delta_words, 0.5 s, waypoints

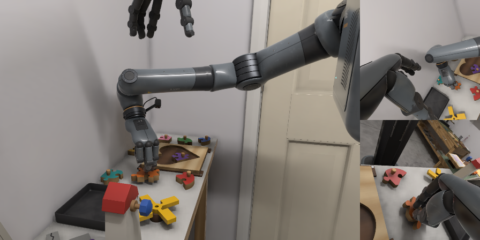R -86 331 707, 0 100 1, 44 1 -90, 2, tips 17 37 123, 24 53 125, 6 56 125, -13 40 63. L -28 -26 577, 0 100 0, 76 0 -65, 96, tips 17 13 122, 29 -106 123, 6 -107 125, -18 -107 121. Base. Camera 376, 0 27 96, 100 -1 0

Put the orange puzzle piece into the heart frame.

R right 4 up 16 near 2 tipnear 1 close 2t501509497i500494498m500494498r500501495 L right 0 tipaway 0 B500500500
